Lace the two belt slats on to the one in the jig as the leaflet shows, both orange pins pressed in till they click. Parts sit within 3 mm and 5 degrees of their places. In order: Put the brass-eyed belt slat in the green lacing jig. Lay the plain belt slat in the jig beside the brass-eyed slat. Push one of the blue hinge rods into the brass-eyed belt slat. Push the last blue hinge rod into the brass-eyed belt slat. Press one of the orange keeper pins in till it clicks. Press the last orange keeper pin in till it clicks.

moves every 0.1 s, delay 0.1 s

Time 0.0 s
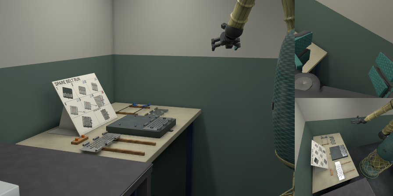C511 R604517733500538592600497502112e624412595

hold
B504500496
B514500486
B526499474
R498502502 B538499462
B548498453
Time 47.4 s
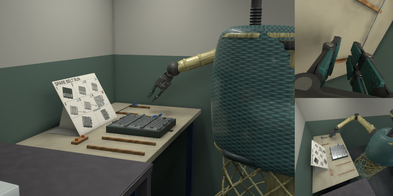C511 R506598791445579526425439526023e651516757

R481500549498500497500e465504503
R482501548498500497500e465508502
R481501548498500498500e462514502
R479505548499500498500e457518501
R478510546499500498500
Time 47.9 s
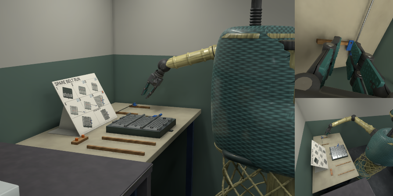C511 R497598819450584520421446529023e632520759

R476517541
R475522536500501499500
R480522524
R486519511
R493510503
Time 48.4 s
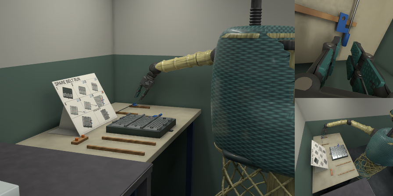C511 R485608840452586517420449531023e605533756

hold
R500500499
hold
hold
hold
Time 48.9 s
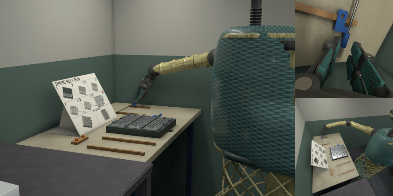C511 R483610841452586518420448531023e602535756

R496506501
R492514502500500499500e484516496
R490517502
R492514502
R496506501
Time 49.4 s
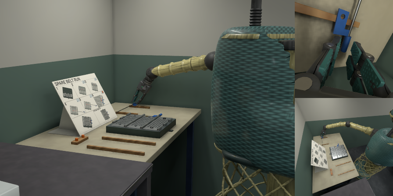C511 R480616842453586518420449531023e596540754

hold
hold
hold
hold
R501498500
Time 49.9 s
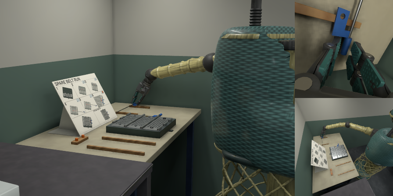C511 R479618842452586518420449531023e594541753

R501498499500500501500
R501498499
hold
hold
hold
R500499499500500500477
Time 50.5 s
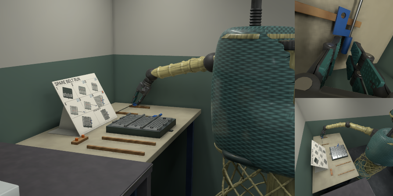C511 R480617842452586518420448531023e596541754

hold
hold
hold
hold
hold
R504490497
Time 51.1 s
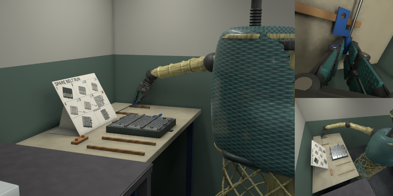C511 R480617842452586518420448531012e596541754

R510481494
R524476488500500499500
R536480482499500499500e551476512
R543486479498500499500e556479510
R545493477498499498500e556483506
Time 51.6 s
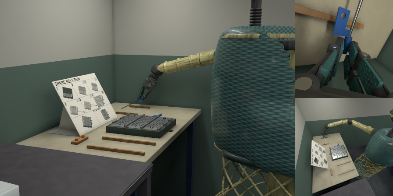C511 R494608835453586519420449531012e618529758

R545497476498499497500e551487504
R545499475498500496500e549489501
R544500473498500496500e546490499
R541502471498500496500e544492497
R535504466498500497500e540494496
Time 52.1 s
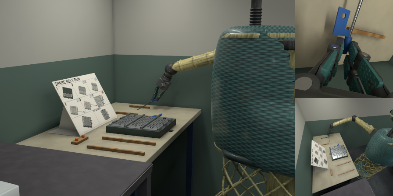C511 R516607822457589518417454532012e641523759

R526506463498499498500e533497496
R514506469498499498500e520499497
R503505477e506499499
R498503487499500499500
hold
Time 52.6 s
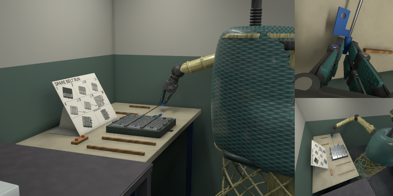C511 R525610807460590516416457532012e655521757

hold
hold
hold
R499499497
R498499495
R498499494
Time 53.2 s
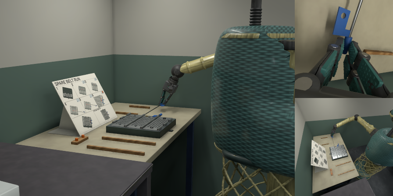C511 R525610806460590516416457532012e655521757

R498499494
R498499494
R497499494
R497499494
R498499494
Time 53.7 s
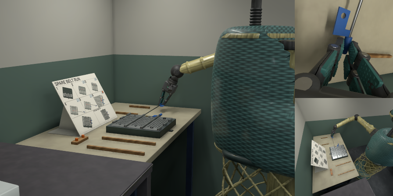C511 R524610803460590516416457532012e655520757

R499499496
hold
hold
R496499488
R491500475500500501500e500500500
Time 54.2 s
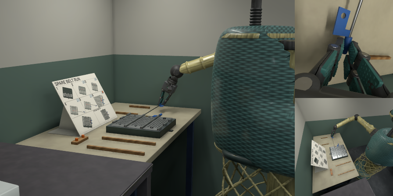C511 R523610802460590516416457532012e655520757

R488499467501500502500e500500500
R487500464500500502500e498498500
R486500462e494495500
R485500460500500501500e490497501
R484499457e488496501
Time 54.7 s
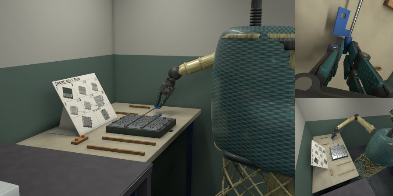C511 R517611785458589516417455532012e653519757

R484499457e485495501
R484500457e483496501
R484500457e481495501
R484500457e479496501
R485499458e480498501
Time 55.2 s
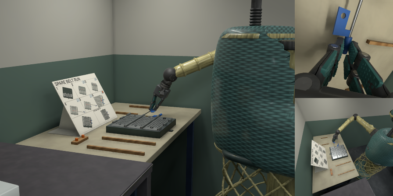C511 R508611762457589517417454532012e644516758

R487499462
R489499470
R491499477
R494500483
R497500491
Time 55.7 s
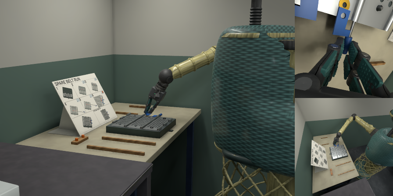C511 R501611743457589517417454532012e634514758

hold
hold
R500499500
R499499499500500500518
hold
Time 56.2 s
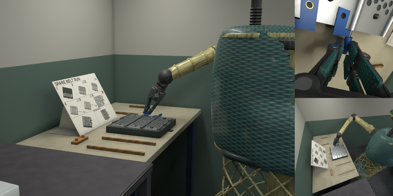C511 R500611741457589517417454532012e633514758

hold
hold
hold
hold
R503491498
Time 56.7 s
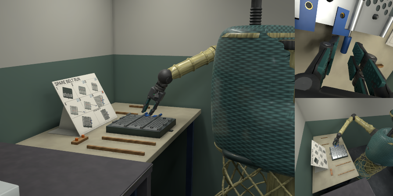C511 R500611741457589517417454532030e633514758

R505481497
R502470498
R499465499e507487497
R496470501e505491498
R496481501
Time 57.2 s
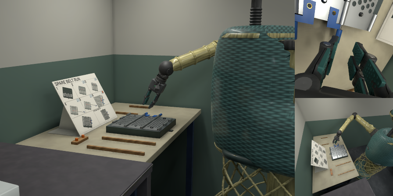C511 R501597740457589517417454532030e637509757

R497490501
hold
R500500499501500500500
R500500499
hold
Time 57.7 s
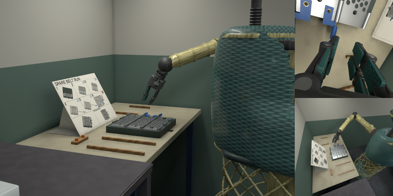C511 R500593741457589517417454532030e637507756

hold
R499500498
R498500496499500500500
R497500493497499500500
R495500490496498500500
R494501487496498500500
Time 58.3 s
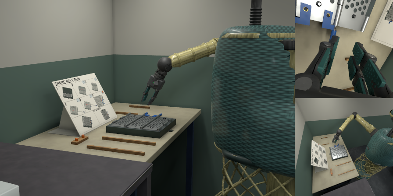C511 R499593739457589514417455532030e636507756

R492502483495498500500e491495499
R491502480493498500500e488494498
R489500477492497500500e486495498
R487499474491497501500e487497499
R486499471490497501500e484495498
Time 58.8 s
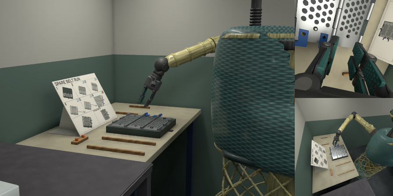C511 R493594728457590501415459534030e630505756

R485498468489497501500e482494497
R483497467488497501500e482495497
R482496465488498502500e480496497
R481495463487498502500e481495497
R480493462486499502500e477495495
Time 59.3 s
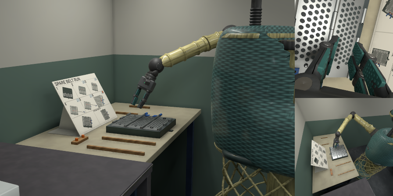C511 R484593710455587480415464538030e620502754

R478491461486499503500e478495495
R477490461486500503500e476495494
R476489461486501503500e475495493
R474488462486502503500e474495492
R472487464485504504500e474496492
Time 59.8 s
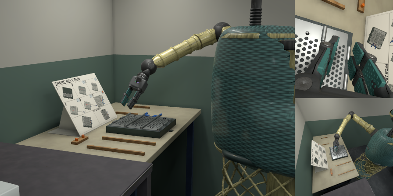C511 R471588688451576458416471547030e606498751

R471487465485505504500e474496491
R471487467486506503500e473496490
R470488469488507503500e473496489
R469489471488508503500e472496488
R469491474489509502500e472497487
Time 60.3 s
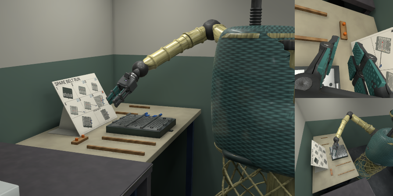C511 R455581670441561447424481562030e590495745

R469492477490511501500e473496486
R469495479491512501500e473496485
R470497482492512501500e473496484
R471500484493513500500
R473503487494513498500
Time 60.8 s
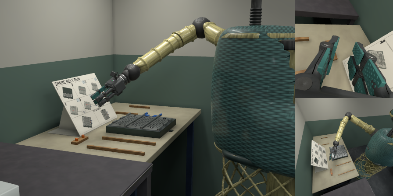C511 R436578658429551452441493580030e571492735

R475506488495513497500e474497482
R477508489496514497500e475498482
R480511491498514496500e476498481
R483513492499513495500e477498481
R486515492499513494500e478498481
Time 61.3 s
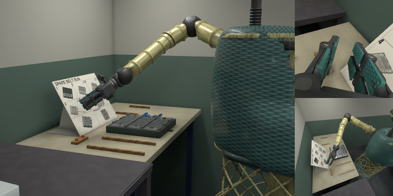C511 R424583652422553467462503592030e557490724

R489516493500513494500e479498481
R492517494501512493500e481498481
R495517494501511493500e481499481
R497518494502510493500e482498481
R499517494502510492500e483498481
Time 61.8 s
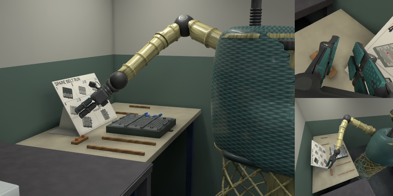C511 R419592649424562482482506598030e548490716

R501517494502509492500e485499483
R502515494502508492500e486499484
R504515495502507492500e487498484
R505514494502506493500e489498485
R505512495502506494500e490499486
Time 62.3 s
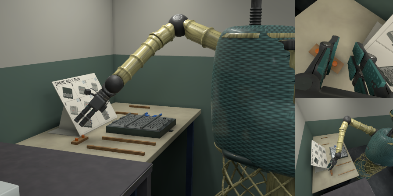C511 R421601646433574495498504600030e540489707

R505511495502505494500e491499488
R505509496501504494500e492500490
R505508496501503495500
R504507496501503496500
R503505497501502497500
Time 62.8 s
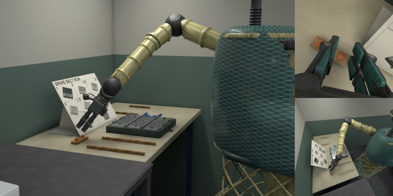C511 R423606644440580502506502600030e536489702

R502503498501501498500
R502502499
hold
hold
hold
hold
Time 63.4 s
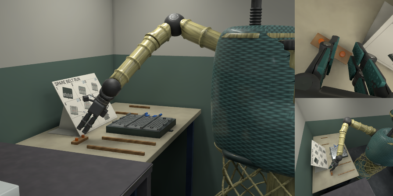C511 R424608643442582504508501600030e534489699

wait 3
R496506501
R491512502
R490513502
R491510502
R496506501
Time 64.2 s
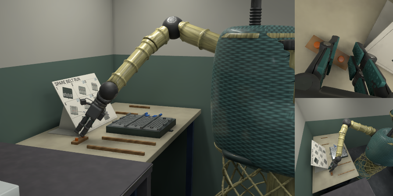C511 R421612644443582504508501600030e532493699

hold
hold
hold
R500499499500500500470
hold
R500500500
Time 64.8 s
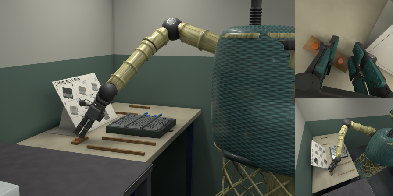C511 R420613644442582504508501600029e531494699

hold
hold
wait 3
R500494500
R500486500
R502473502
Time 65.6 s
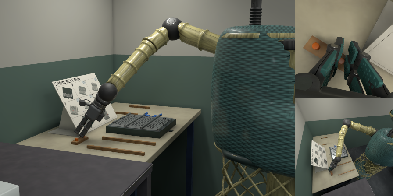C511 R420612644442582504508501600013e532494699

R507466506500501499500
R521473518500502499500
R534487530500503499500
R539496537499505499500
R540499538500506499500
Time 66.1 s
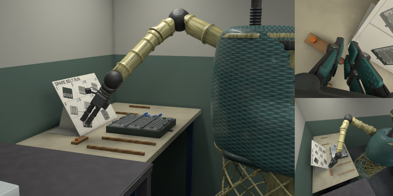C511 R431599654443582506512501599013e545481708

R541501537500507499500
R541501537500508498500
R541501538500510498500
R541501538500511499500
R541501538500512499500
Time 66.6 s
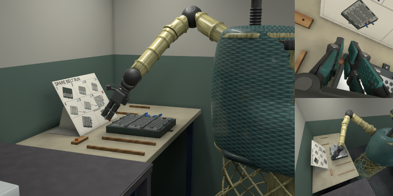C511 R451599673446583513525501597013e560478720

R541501538501513499500
R541501538501513499500
R541501538501512500500
R542501538501510500500
R541500538501509500500
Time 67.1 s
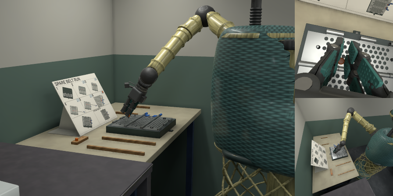C511 R476599695450583526547500588013e585477735

R541500538500508500500
R541501537500507500500e545500516
R541501538501506500500e547501514
R538501535501505500500e546503513
R529505526e534505510
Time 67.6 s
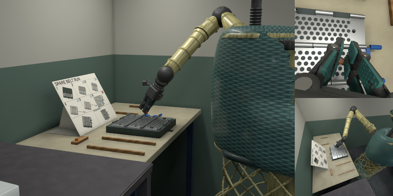C511 R497599714453582533558500582013e606477742

R518508517
R508507508501501500500
hold
hold
hold
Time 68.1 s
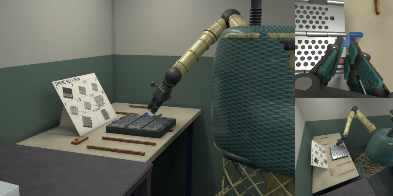C511 R506602723454582535560500580013e617480746

R500503500
R500506500
R500507500
R500507500
R500508500
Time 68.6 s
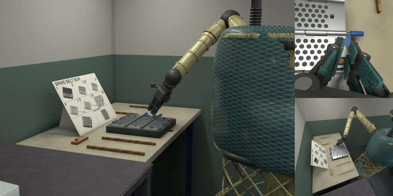C511 R506604723454582535560500580013e616482746

R500510500
R500510500
R500507500
R500501500
R500498500
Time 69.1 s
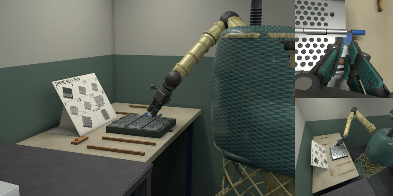C511 R506606723454581535560500580013e615483747

R500497500
hold
hold
hold
R500499499500500500517
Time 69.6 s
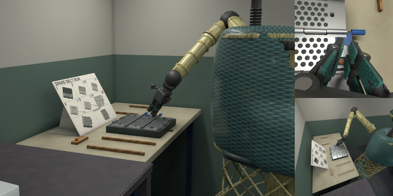C511 R506606723454582535560500580013e615483747

R500500499
hold
hold
hold
hold
hold
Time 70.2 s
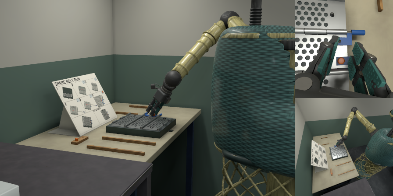C511 R506606723454582535560500580030e615483747

R503488497
R504477493
R495473481500499500500
R483476469
R471486462500498499500
